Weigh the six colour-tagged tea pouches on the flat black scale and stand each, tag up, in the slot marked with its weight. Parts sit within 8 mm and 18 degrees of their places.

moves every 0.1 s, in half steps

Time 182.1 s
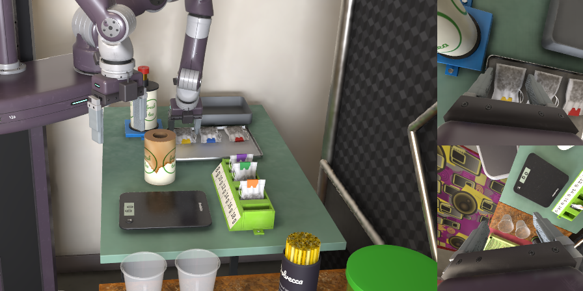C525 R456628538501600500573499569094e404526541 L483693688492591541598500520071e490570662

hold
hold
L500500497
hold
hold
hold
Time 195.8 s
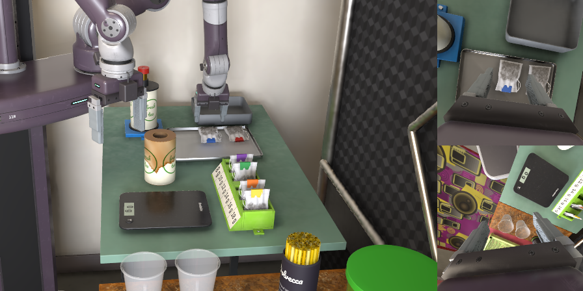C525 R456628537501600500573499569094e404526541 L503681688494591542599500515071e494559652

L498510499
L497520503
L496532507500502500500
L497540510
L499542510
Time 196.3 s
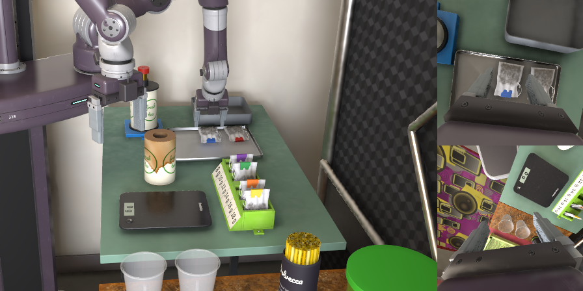C525 R456628538501600500573499569094e404526541 L503687690494591542599500514071e495565654

L499538507
L497528503
L496518499
L497508497
hold
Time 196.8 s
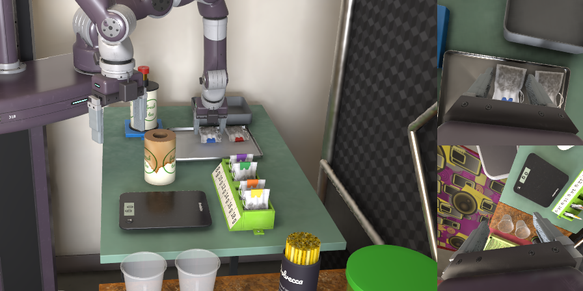C525 R456628538501600500573499569094e404526541 L503694692494591542599500514071e496571657

hold
L498500496501500498482
hold
hold
hold
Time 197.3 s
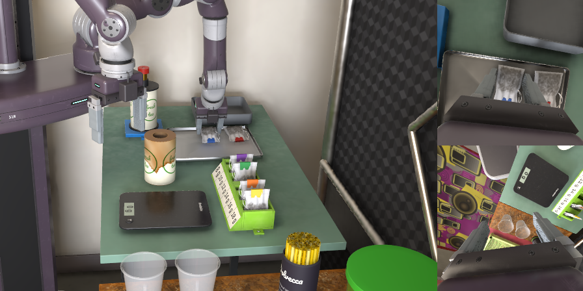C525 R456628538501600500573499569094e404526541 L503693692495591542599499514055e496571657

hold
hold
L497490497
L497478492
L495462472497490500500
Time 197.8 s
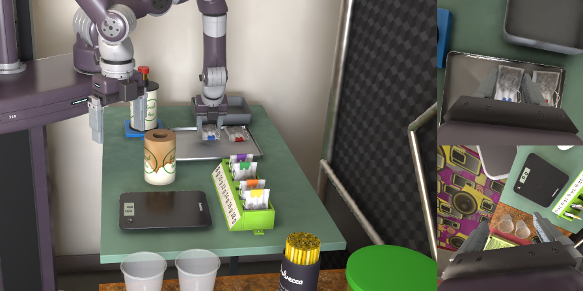C525 R456628538501600500573500569094e404526541 L502690691494591542599499515054e495569656

L493454449496478499500
L492460417493460496500
L490474389490446497500
L489484375489440498500
L488486370487438497500
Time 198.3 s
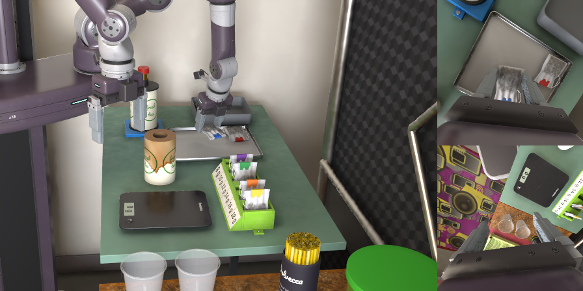C525 R456628537501600500573500569094e404526541 L501681667482594530584499554054e499558642

L484486365487436497500
L482486368489438498500
L482490371489440498500
L483494372487440500500
L485498373489440501500
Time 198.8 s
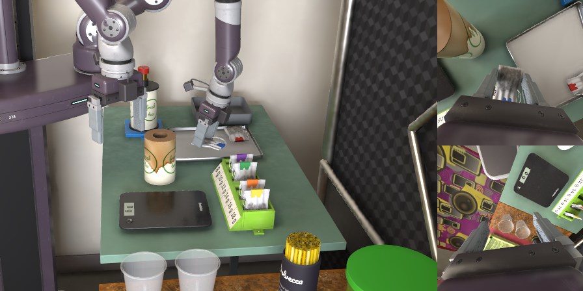C525 R456628537501600500573500569094e404526541 L498677634473596509543503590054e501553624

L484500375487442502500
L481502378489444504500
L480506382489444506500
L476508387492444509500
L472510391494444510500
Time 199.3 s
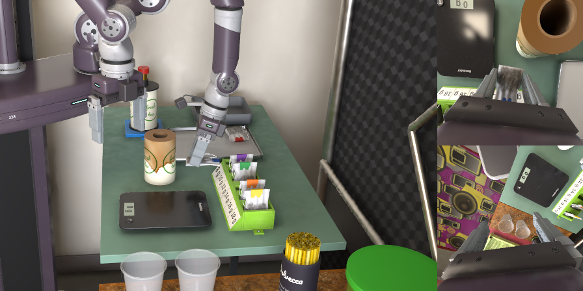C525 R456628538501600500573500569094e404526541 L492678604469594489493509599054e502553609

L466512392495444512500
L464512398495444512500
L462512404498446511500
Re501500511 L459514407501446511500e502520457
L456516407502446513500
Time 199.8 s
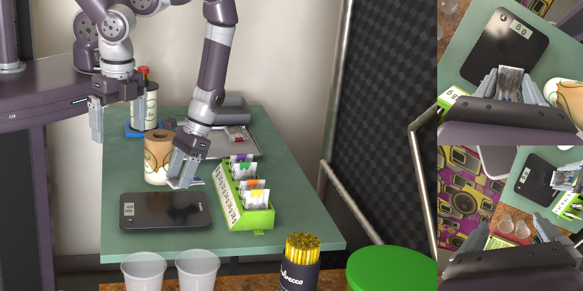C525 R456628538501600500573500569094e404526541 L482680579469591474446505584054e501557592

L457522415502450513500
L465534433502462510500
L478542455500474506500
L490536475500486503500
L496526489500494500524
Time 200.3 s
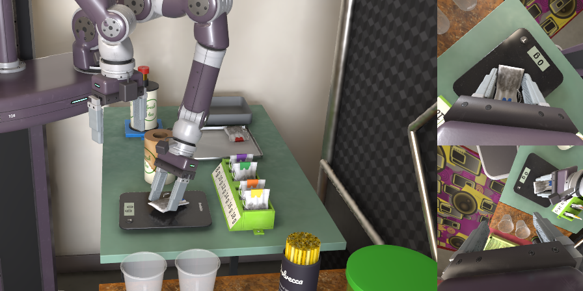C525 R456628538501600500573500569094e404526541 L476689566471590469426500568054e499567578

L501514496
hold
hold
L501502498499500502500
L503502500496500505500
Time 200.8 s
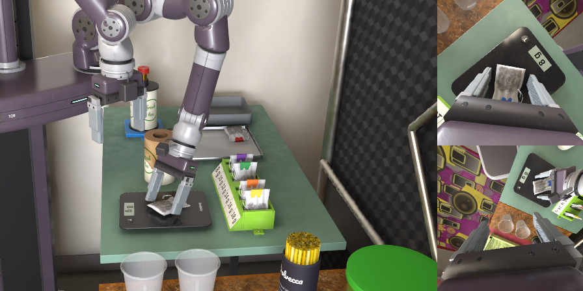C525 R456628537501600500573499569094e404526541 L476689567470590467426500567078e499568579

L507500504492500509500
L513498509485500514500
L517498514479500519500
L518498516476500522500
L517500517478500523500
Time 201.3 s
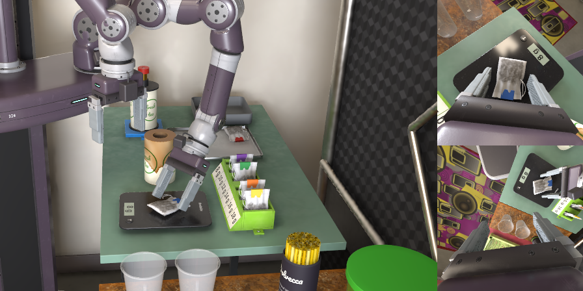C525 R456628538501600500573499569094e404526541 L480688570458577453426500567078e507573592

L514502515480500520500
L509502511485500514500
L503502505492500509500
L500502500
hold
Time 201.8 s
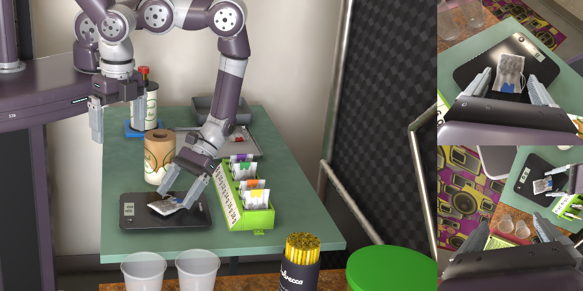C525 R456628537501600500573499569094e404526541 L481688573451568446426499567078e510579601

hold
L498506496500502497500
L497510495500502497475
L500508494500502500500
hold
hold
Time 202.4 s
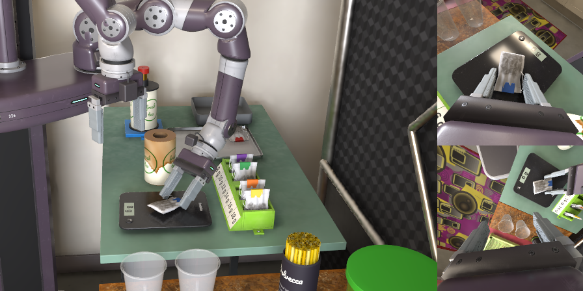C525 R456628537501600500573499569094e404526541 L481689572450568446427500568055e510580600

hold
hold
hold
L497494497
L498484499
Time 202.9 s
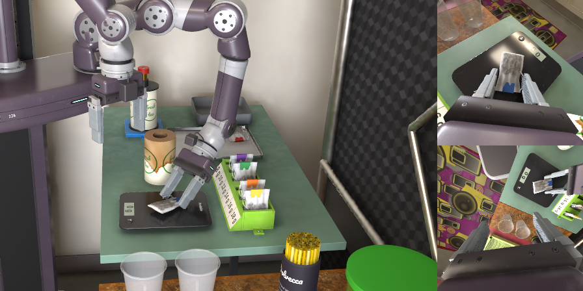C525 R456628538501600500573499569094e404526541 L481689572450568446427500568053e510579600

L505468504506498500500
L511456515514496502500
L521458537529492504500
L531468556541488504500
L538474567550484501500
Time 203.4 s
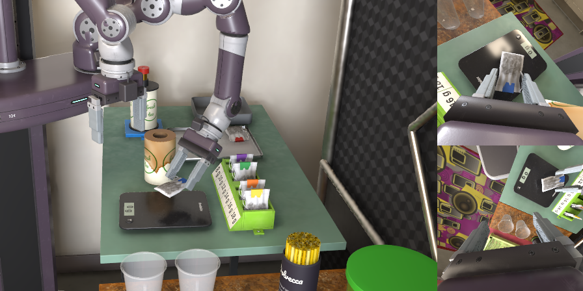C525 R456628537501600500573499569094e404526541 L484679579452575455424489564053e507565603

L538476570551482499500
L538476570551482496500
L536478571551482493500
L536480571548482491500
L538480570547480488500
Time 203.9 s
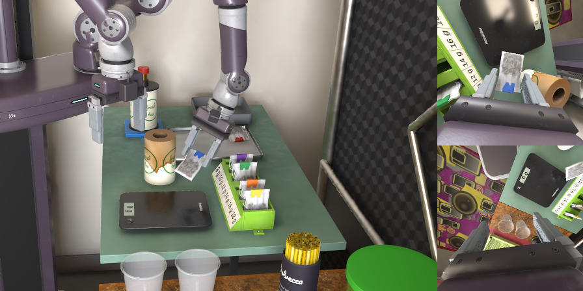C525 R456628537501600500573499569094e404526541 L495672600461591487413468537053e501551606

L536482571546480487500
L536482571543480484500
L538482570543480481500
L540484564541480480500
L549486553541480477500
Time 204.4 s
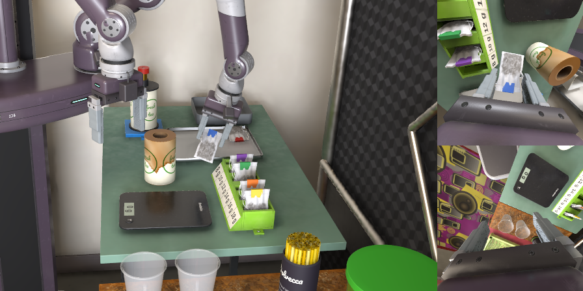C525 R456628538501600500573499569094e404526541 L504667619474595516404472508053e498545607

L558490542539478473500
L564496526536480470500
L563504512530484471500
L553510503522488477500
L537512497514490483500
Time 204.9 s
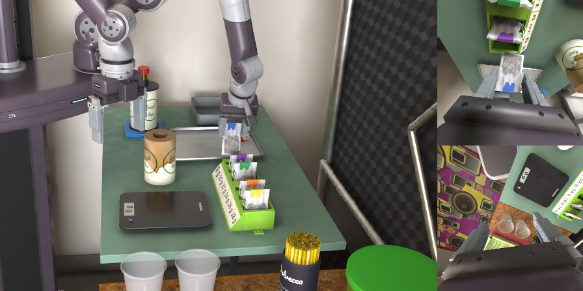C525 R456628537501600500573499569094e404526541 L519666626491591540401496487053e499548603

L521508497509494489500
hold
L503502497
hold
L500504497502500501500
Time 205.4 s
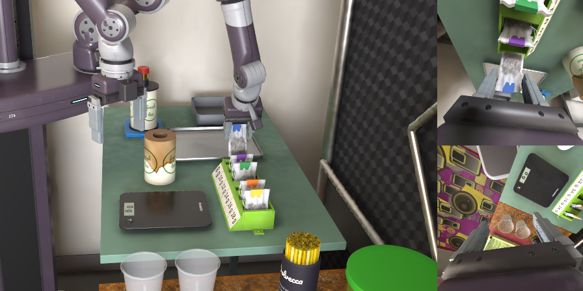C525 R456628538501600500573499569094e404526541 L522667626494590543401501484053e500550601

hold
hold
L501506496
L501514493500502500500
L502526489497502500500
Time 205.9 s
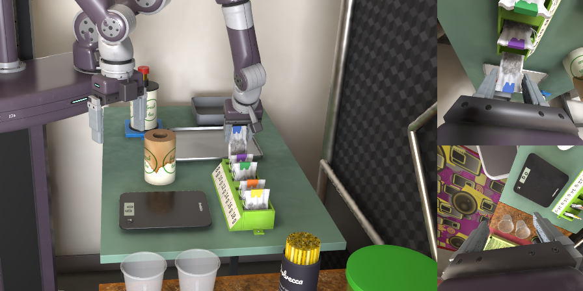C525 R456628538501600500573499569094e404526541 L522669626493590543401500485053e501551601

L503534484496500499500
L503536481493500499500
L503534481490500499500
L503530481486500498500
L503528481484500497500
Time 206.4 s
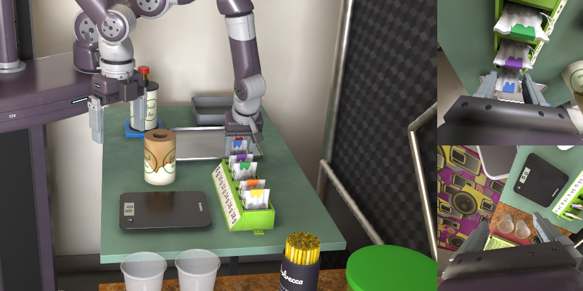C525 R456628537501600500573499569094e404526541 L523678622494594535401500484053e504557601

L502520486487500497500
L501512490491500498521
L501508493
L500504494497500500500
hold
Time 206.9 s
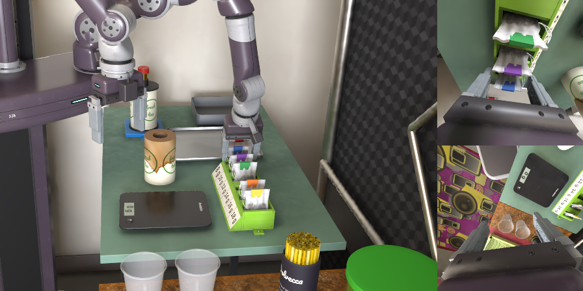C525 R456628537501600500573499569094e404526541 L523680620495596529401500484074e504558602

hold
hold
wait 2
L499484492
L500466487500504500500
L501450496499516504500
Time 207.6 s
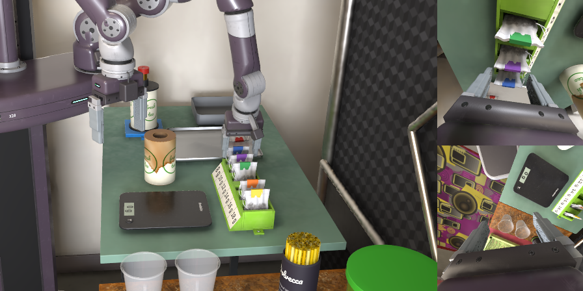C525 R456628538501600500573500569094e404526541 L524676619496596529401500486074e503555602

L501444511499532510500
L498458536500552518500
L497478556499568523500
L499492565499574526500
L498498570499578526497
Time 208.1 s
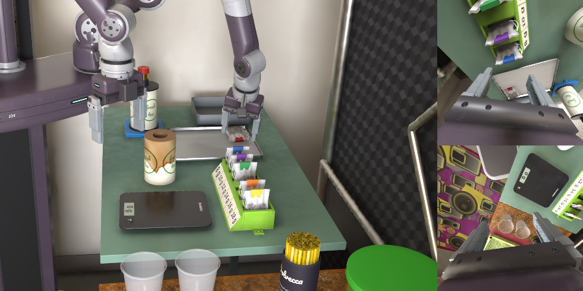C525 R456628538501600500573499569094e404526541 L523666630495596529407484535074e499547610

L497502568501578527500
L495506567501578527500
L496510566502578528500
L496514566501576527500
L498518567499576528500
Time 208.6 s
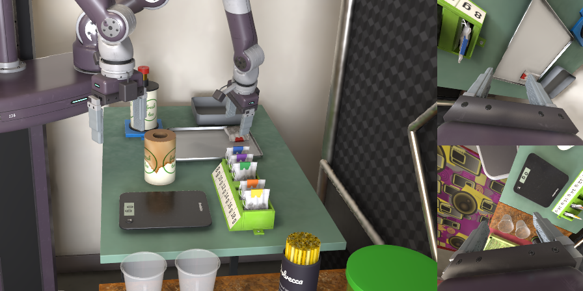C525 R456628537501600500573499569094e404526541 L522668649493595532460468586071e499548622

L498520567501576530500
L501520567501578530500
L499520565499578531500
L499520565498576530500
L501522567498576530500
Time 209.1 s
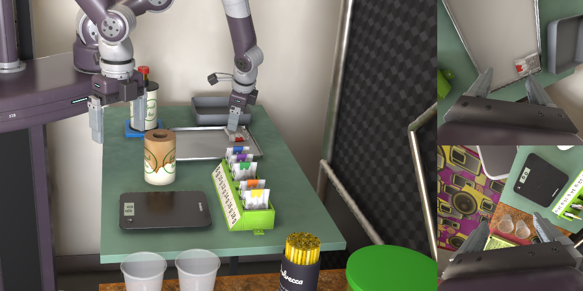C525 R456628538501600500573499569094e404526541 L522672666490593534527469591071e500555634

L502522565501576530500
L505522565501576530500
L505522565499576531500
L503522561499574531500
L502520549502562525500
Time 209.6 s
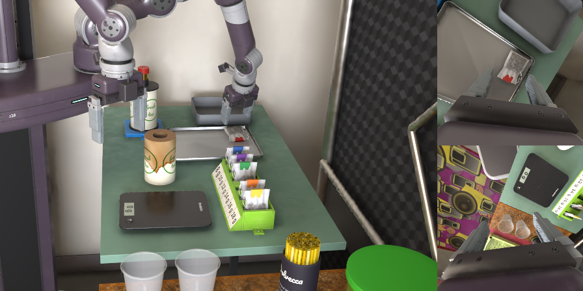C525 R456628538501600500573499569094e404526541 L523679686490592539589491545071e500563645

L501516535501548520500
L501510520501528511500
L500504506502512504500
L500502497502504501500
hold
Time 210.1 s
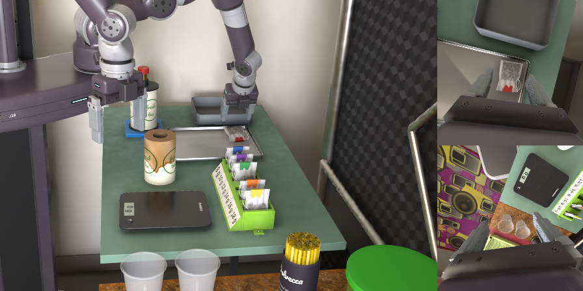C525 R456628538501600500573499569094e404526541 L524681691490591541598500522071e500566648

L498502496
hold
hold
L497508497
L497518500
L498532506
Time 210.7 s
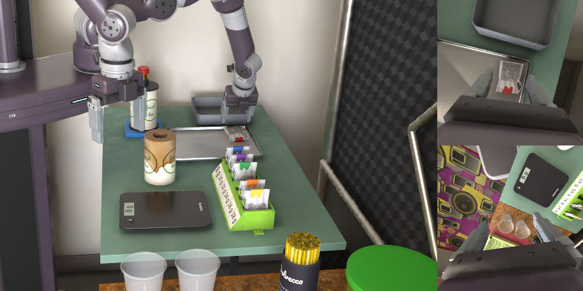C525 R456628537501600500573499569094e404526541 L524683692490591541598500522071e500568649

L498542509500498497500
L495544509
L493540508
L495528503
L496518499
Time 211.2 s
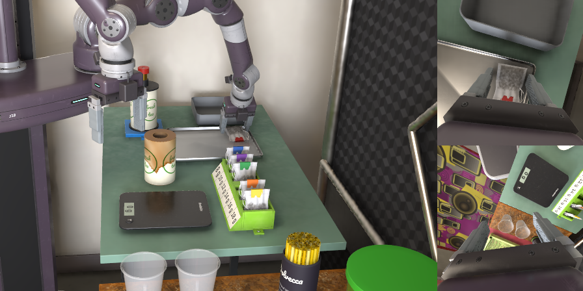C525 R456628538501600500573499569094e404526541 L523693695491591541597499523071e501577652

L497508497
hold
hold
L498500496500500500482
hold
hold
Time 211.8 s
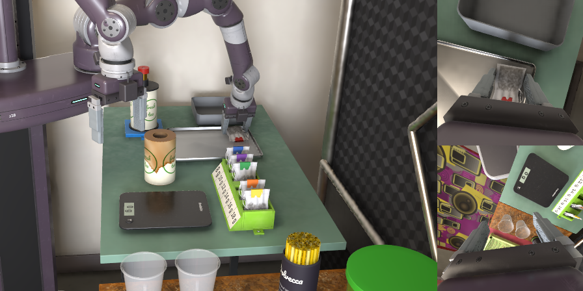C525 R456628538501600500573499569094e404526541 L523694695491591541597499523058e501578652

hold
hold
hold
L495488496
L495474490500498500500
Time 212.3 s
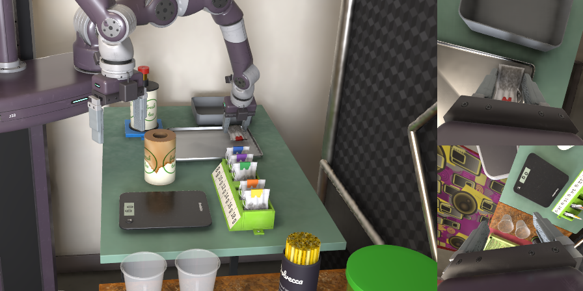C525 R456628538501600500573500569094e404526541 L523692695491591541597499523054e501577652

L489458470496490499500
L480446443491478495500
L469448410484462491500
L460458387479450490500
L455464371478444492500
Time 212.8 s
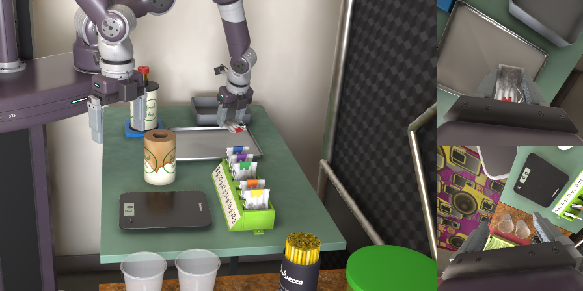C525 R456628537501600500573500569094e404526541 L517679675487596526586497551054e499561645

L453466367478442495500
L453466365479440497500
L453468365480440499500
L453472365482440500500
L454476363482438503500
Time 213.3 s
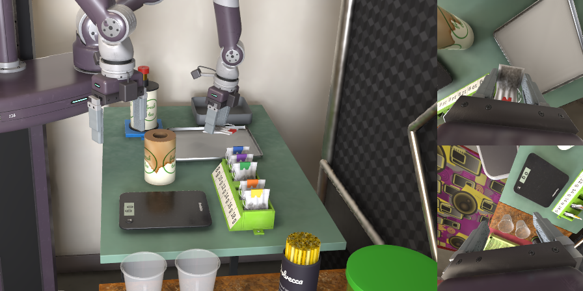C525 R456628537501600500573500569094e404526541 L505670641483598503547506588054e496546631

L454482360483436507500
L457490360485436511500
L456502361485436514500
L458512368488438516500
L458524371493438520500
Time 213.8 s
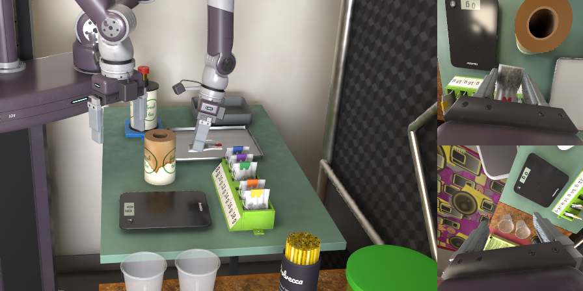C525 R456628538501600500573500569094e404526541 L494669606477596482490516598054e496544615

Re500500513 L457532376495440522500e530542450
L453538380497442521500e527548444
L452542384502442523500e518552433
L448544389506442521500e509554428
L451546397507446517500
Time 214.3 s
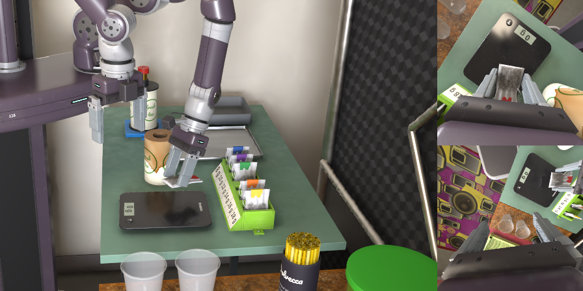C525 R456628537501600500573500569094e403527542 L481679576471591472439505579054e500555591

L461552419507456514500
L475554447503470508500
L487544473502484504500
L496530489499494502524
hold
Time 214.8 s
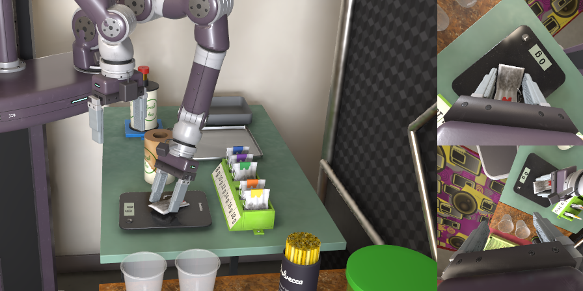C525 R456628538501600500573500569094e404527542 L476690567472591469426500567071e499568578

L500506497500500500500
hold
hold
L504502498496500505500
L507500504491500508500
